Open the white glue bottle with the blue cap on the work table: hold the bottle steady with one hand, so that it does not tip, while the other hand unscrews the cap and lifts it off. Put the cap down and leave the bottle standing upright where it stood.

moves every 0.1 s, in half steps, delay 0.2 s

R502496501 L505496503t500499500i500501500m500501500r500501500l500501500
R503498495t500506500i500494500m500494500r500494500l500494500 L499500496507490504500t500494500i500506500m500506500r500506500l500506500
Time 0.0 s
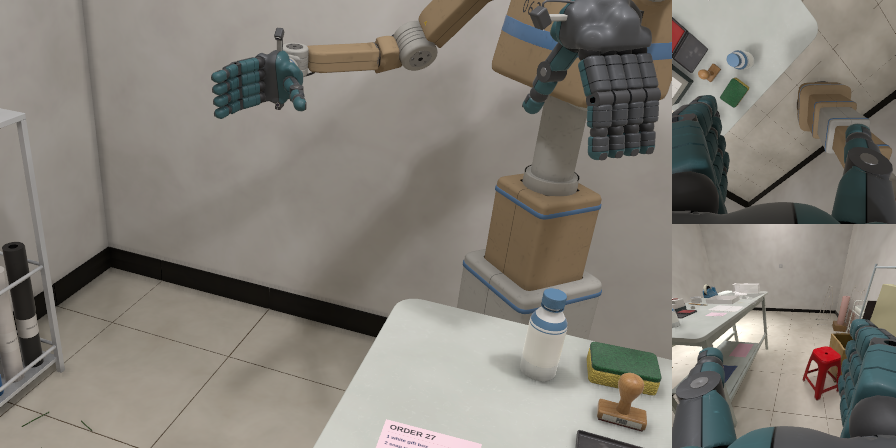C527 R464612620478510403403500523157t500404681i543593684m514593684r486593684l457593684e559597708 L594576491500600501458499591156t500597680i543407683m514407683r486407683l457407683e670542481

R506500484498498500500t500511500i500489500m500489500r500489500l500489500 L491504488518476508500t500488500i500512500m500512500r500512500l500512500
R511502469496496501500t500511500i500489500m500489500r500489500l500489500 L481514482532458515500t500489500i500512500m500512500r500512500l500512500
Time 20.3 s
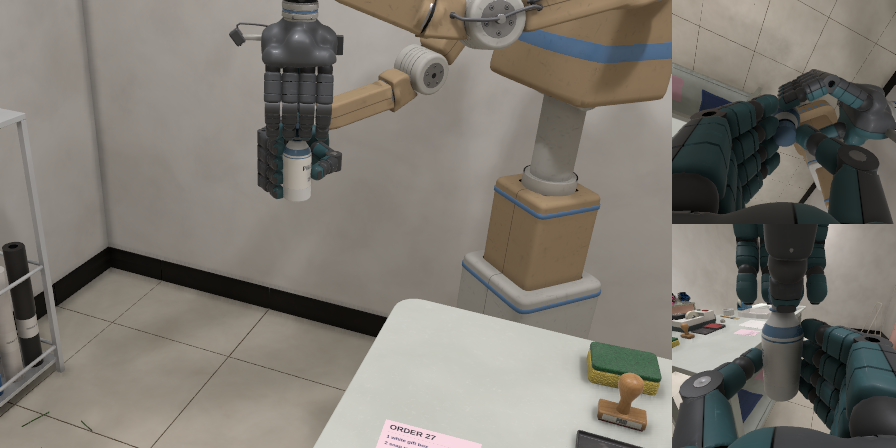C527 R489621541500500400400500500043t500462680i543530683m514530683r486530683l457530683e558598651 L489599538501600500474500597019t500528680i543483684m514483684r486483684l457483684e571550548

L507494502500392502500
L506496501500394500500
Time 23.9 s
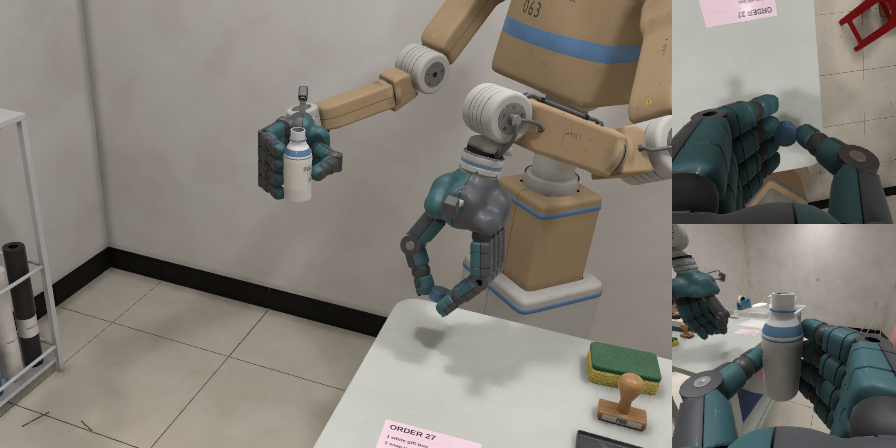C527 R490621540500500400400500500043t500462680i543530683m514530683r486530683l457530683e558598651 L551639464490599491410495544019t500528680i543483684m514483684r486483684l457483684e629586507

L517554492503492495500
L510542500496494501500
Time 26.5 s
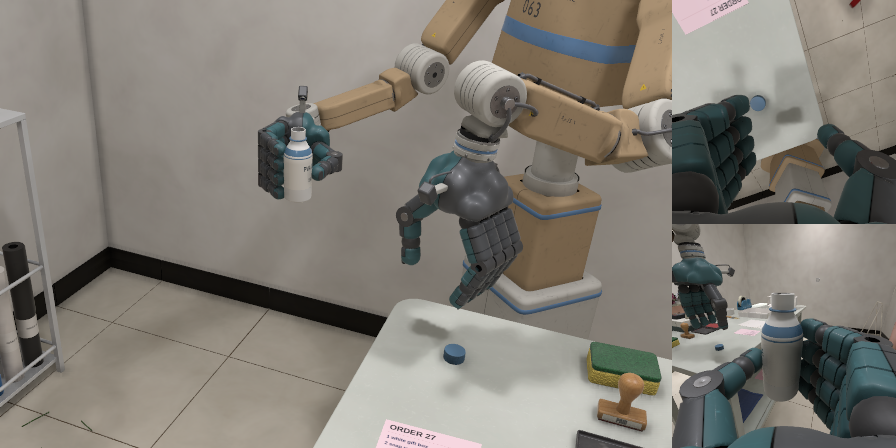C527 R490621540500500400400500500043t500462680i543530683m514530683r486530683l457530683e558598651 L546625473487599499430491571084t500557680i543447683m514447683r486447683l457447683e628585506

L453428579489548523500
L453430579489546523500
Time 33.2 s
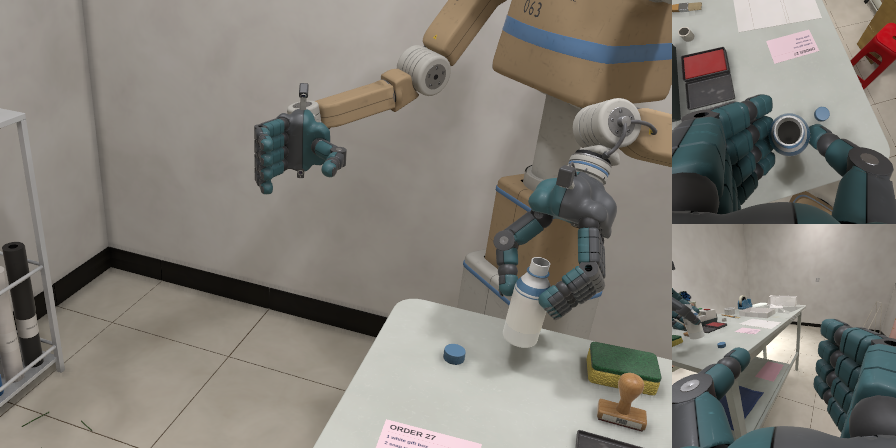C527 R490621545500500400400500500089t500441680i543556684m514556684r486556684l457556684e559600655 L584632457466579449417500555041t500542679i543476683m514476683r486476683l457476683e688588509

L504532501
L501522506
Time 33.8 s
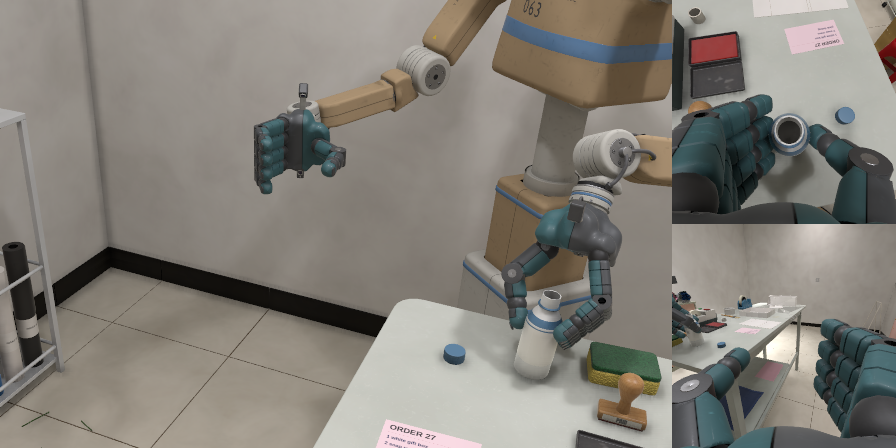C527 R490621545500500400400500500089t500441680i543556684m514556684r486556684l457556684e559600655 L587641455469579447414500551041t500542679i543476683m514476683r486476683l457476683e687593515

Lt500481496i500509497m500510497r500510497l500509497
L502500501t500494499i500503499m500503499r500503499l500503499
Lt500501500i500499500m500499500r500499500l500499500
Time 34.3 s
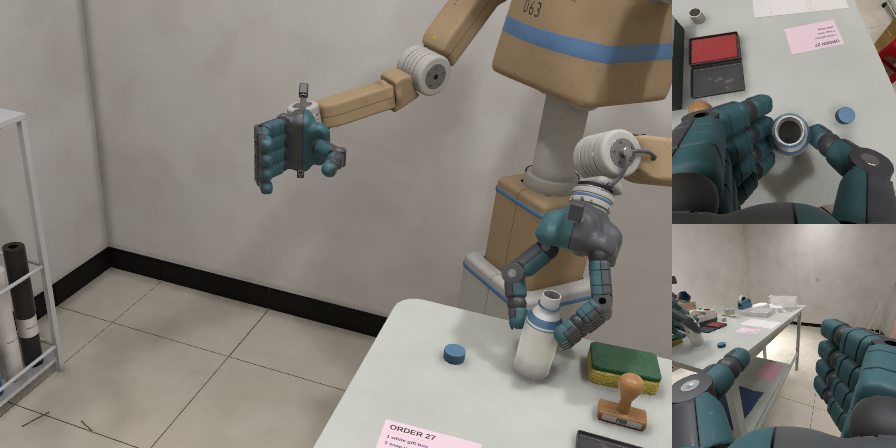C527 R490621545500500400400500500089t500441680i543556684m514556684r486556684l457556684e559600655 L587641455469578447414500551044t500545679i543474683m514474683r486474683l457474683e687593515

Lt500501500i500498500m500498500r500498500l500498500
L502496501t500505500i500493500m500493500r500493500l500493500
L503490503t500512501i500482500m500481500r500481500l500482500
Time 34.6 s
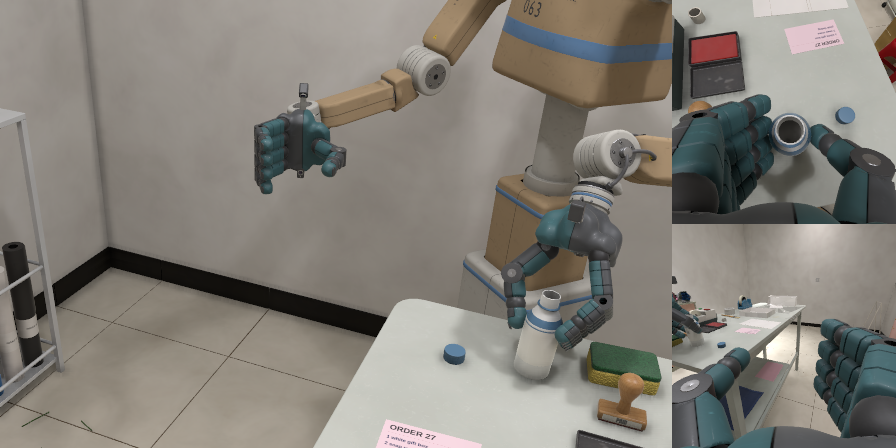C527 R490621545500500400400500500089t500441680i543556684m514556684r486556684l457556684e559600655 L587642455469579447414500551046t500546679i543473683m514473683r486473683l457473683e687593515

L504480509t500519501i500479500m500478500r500478500l500479500
L508470517t500518501i500478500m500478500r500478500l500478500
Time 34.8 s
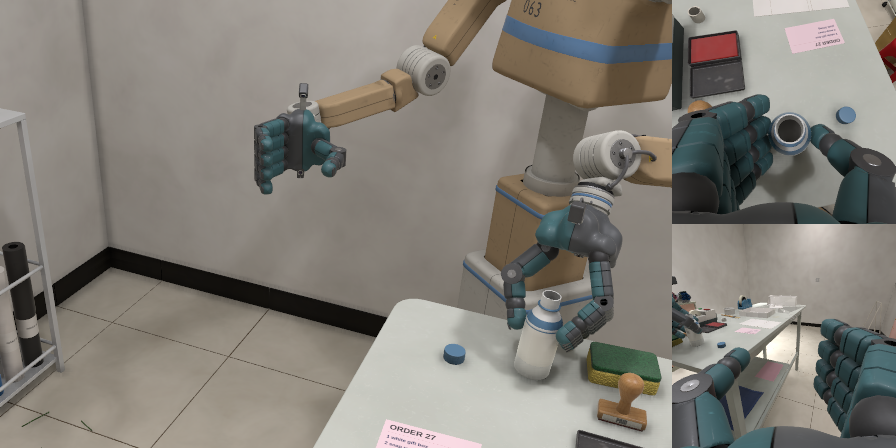C527 R490621545500500400400500500089t500441680i543556684m514556684r486556684l457556684e559600655 L587642454469579447414500551052t500548679i543469684m514469684r486469684l457469684e687593514

L514456523t500511500
L518442531t500504500
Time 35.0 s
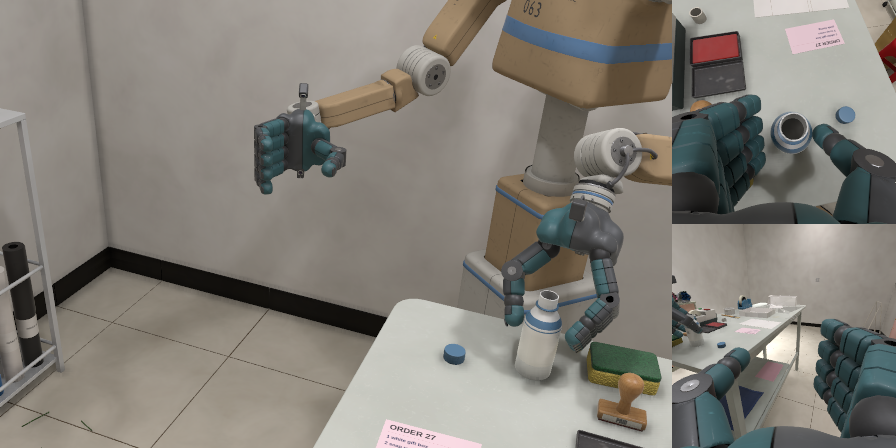C527 R490621545500500400400500500089t500441680i543556684m514556684r486556684l457556684e559600655 L587639455469579447414500551077t500557680i543454684m514454684r486454684l457454684e688591514

L521424538t500499500
L524412541t500498500
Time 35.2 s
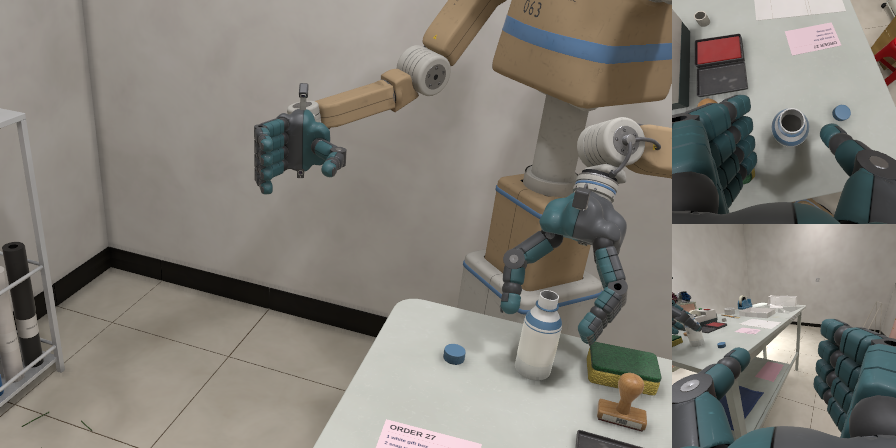C527 R490621545500500400400500500089t500441680i543556684m514556684r486556684l457556684e559600655 L589634458469579447414500551092t500564681i543445684m514445684r486445684l457445684e691588511

L526406539t500496500
L523406536t500496500
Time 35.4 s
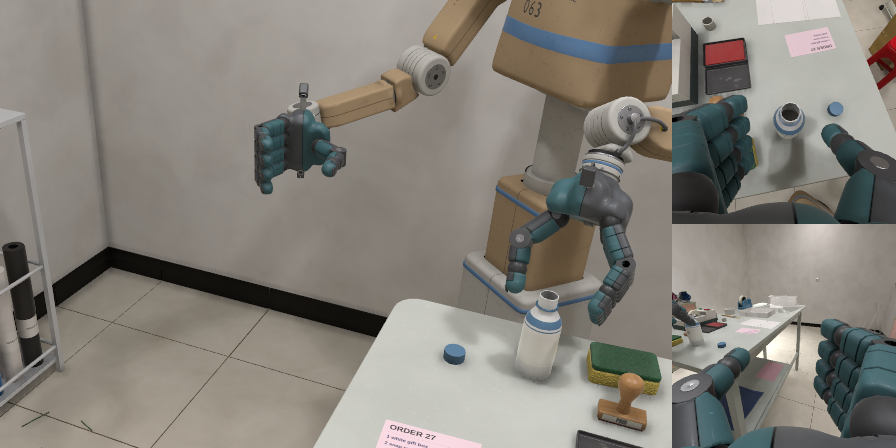C527 R490621545500500400400500500089t500441680i543556684m514556684r486556684l457556684e559600655 L591626462468578446414500551093t500564681i543444684m514444684r486444684l457444684e695580506

L518420531
L513444521
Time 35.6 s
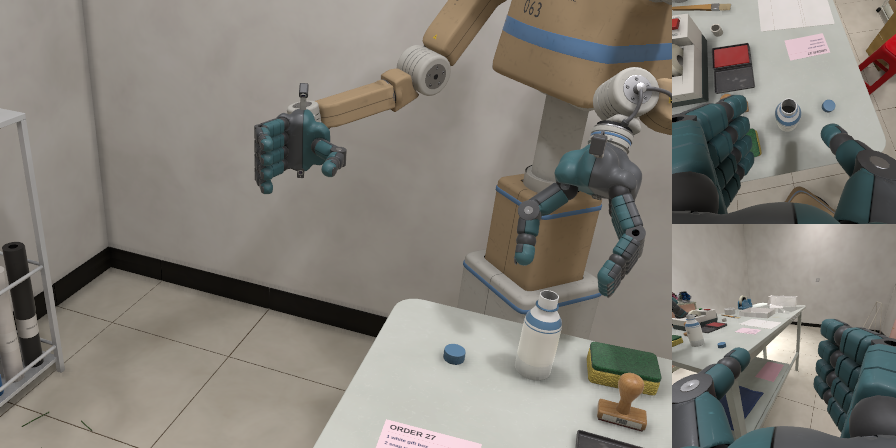C527 R490621545500500400400500500089t500441680i543556684m514556684r486556684l457556684e559600655 L594616466468578446414500550092t500562680i543444684m514444684r486444684l457444684e698567499

L509470512
L505486505
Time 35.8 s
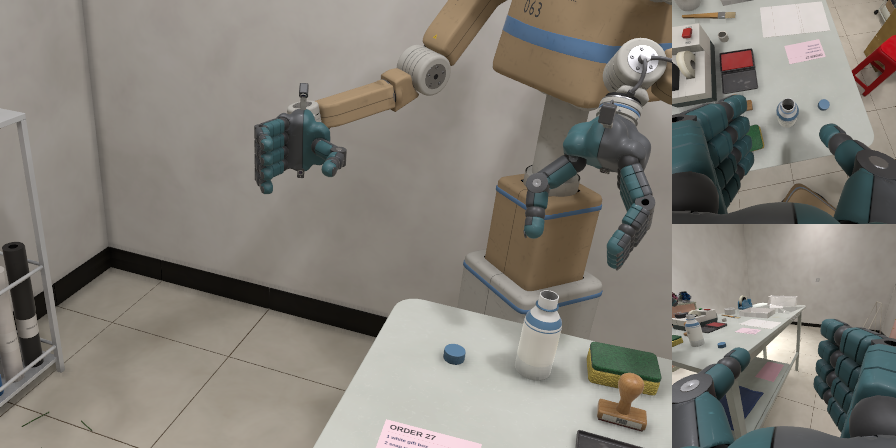C527 R490621545500500400400500500089t500441680i543556684m514556684r486556684l457556684e559600655 L595608469468578446414500551090t500560680i543444684m514444684r486444684l457444684e698556494

hold
hold
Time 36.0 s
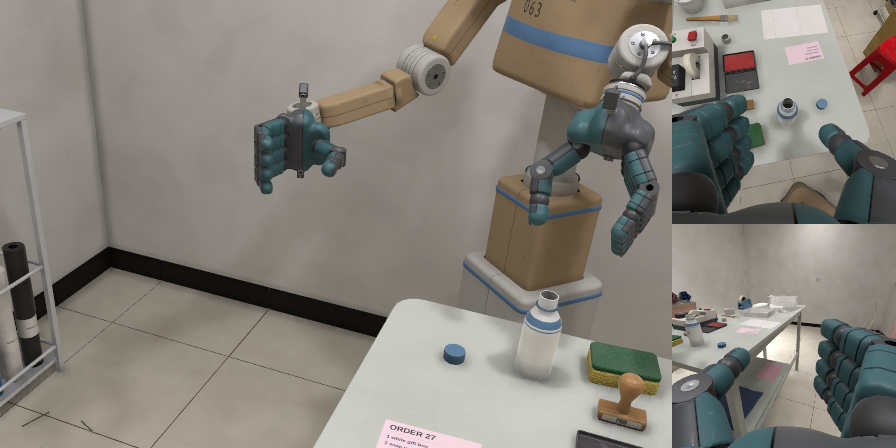C527 R490621545500500400400500500089t500441680i543556684m514556684r486556684l457556684e559600655 L596607470469579447414500551090t500560680i543444684m514444684r486444684l457444684e698553493

hold
hold
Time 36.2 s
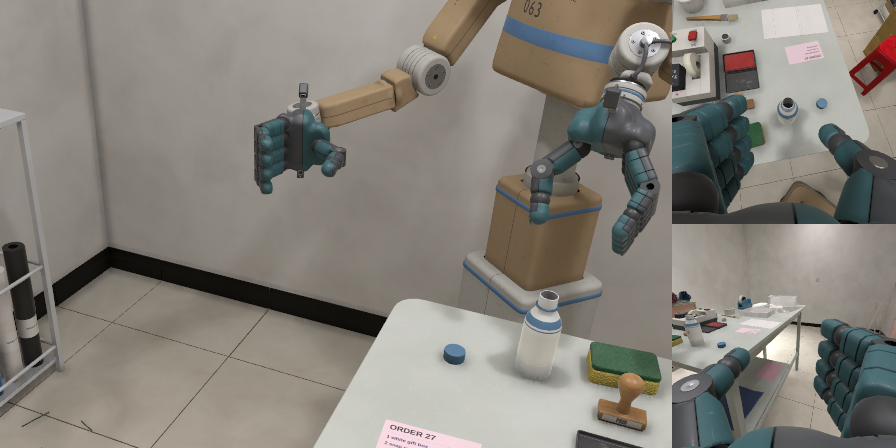C527 R490621545500500400400500500089t500441680i543556684m514556684r486556684l457556684e559600655 L596606470469579447414500551090t500560680i543444684m514444684r486444684l457444684e698552493

hold
hold
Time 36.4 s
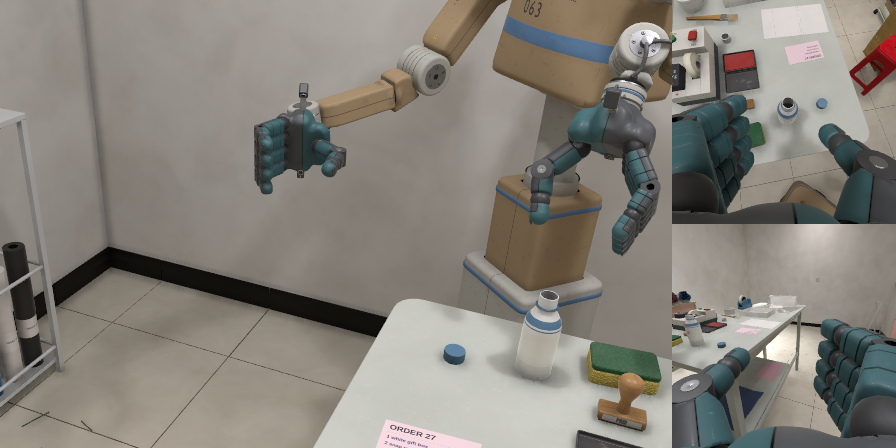C527 R490621545500500400400500500089t500441680i543556684m514556684r486556684l457556684e559600655 L596606470469579447414500551090t500560680i543444684m514444684r486444684l457444684e698552493

hold
hold
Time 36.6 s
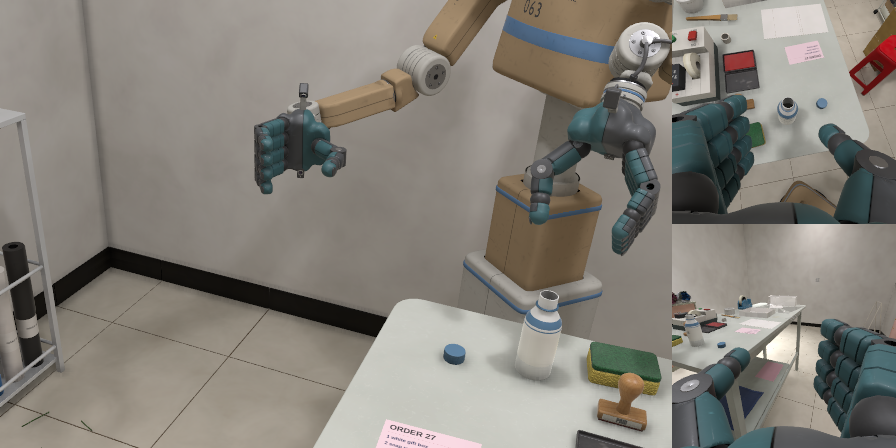C527 R490621545500500400400500500089t500441680i543556684m514556684r486556684l457556684e559600655 L596606470469579447414500551090t500560680i543444684m514444684r486444684l457444684e698552493

hold
hold
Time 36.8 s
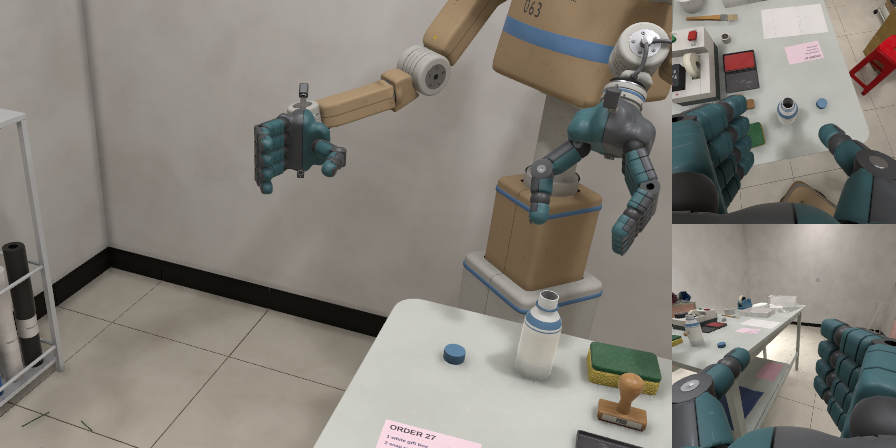C527 R490621545500500400400500500089t500441680i543556684m514556684r486556684l457556684e559600655 L596606470468579447414500551090t500560680i543444684m514444684r486444684l457444684e698552493

hold
hold
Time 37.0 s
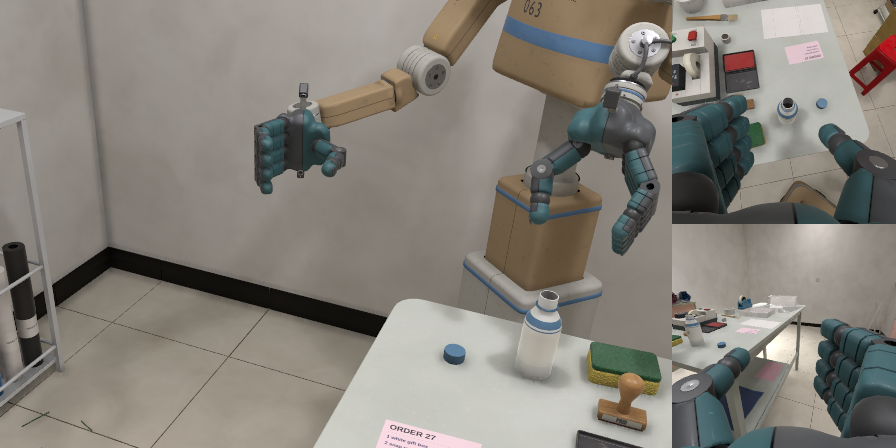C527 R490621545500500400400500500089t500441680i543556684m514556684r486556684l457556684e559600655 L596606470468579447414500551090t500560680i543444684m514444684r486444684l457444684e698552493

done
